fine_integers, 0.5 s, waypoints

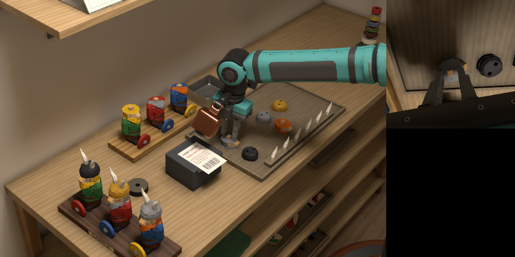R 598 223 54, 0 0 -100, -96 -27 0, 27. Base. Camera -241 1190 1043, 57 -55 -61, -68 -73 3
59768,22278,5402,24983,-19021,51,2670,0,0,0

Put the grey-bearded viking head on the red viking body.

59779,22227,4370,24979,-19040,60,2670,-2,-14,0
